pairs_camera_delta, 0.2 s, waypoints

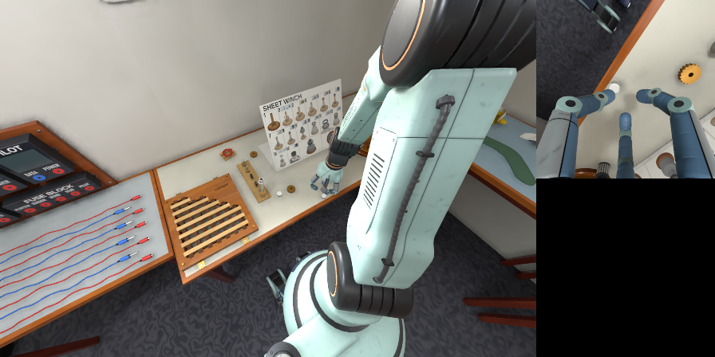R 219 35 720, -1 56 83, -57 -68 46, 34, tips 0 -25 147, 21 13 147, -22 12 147. Base. Camera 693, 0 -55 -83

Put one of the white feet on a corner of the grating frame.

position x=+19 y=+14 z=+11 rotation rx=+0.4 ry=+0.5 rz=-0.1 grip=-1 thumb thumb_x=+0 thumb_y=+0 thumb_z=+0 index index_x=+0 index_y=+0 index_z=+0 middle middle_x=+0 middle_y=+0 middle_z=+0 | base forward=+0 left=+0 turn_left=+0.0
